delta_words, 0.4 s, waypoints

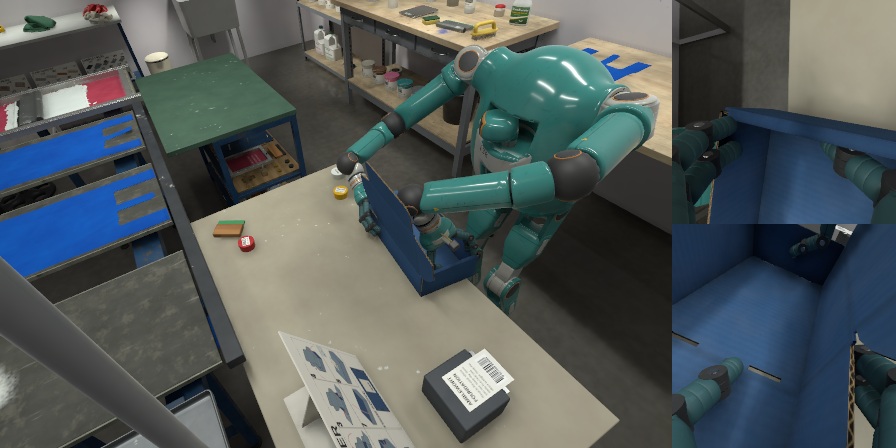R 76 787 794, 43 46 -78, -72 -34 -60, 69, tips 0 -43 146, 12 44 147, -12 43 147. L 239 751 616, 50 86 -6, -79 44 -42, 66, tips 0 39 145, 12 -46 146, -12 -42 147. Base. Camera 817, -6 69 72, 100 9 0

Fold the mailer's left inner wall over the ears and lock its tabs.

R left 2 down 17 away 5 tipaway 1 ccw 1 tipleft 3 open 6t500488500i500491500m500500500 L right 2 down 5 near 5 tipnear 1 ccw 1 open 14t500516501i500499501m500494500 B500500500
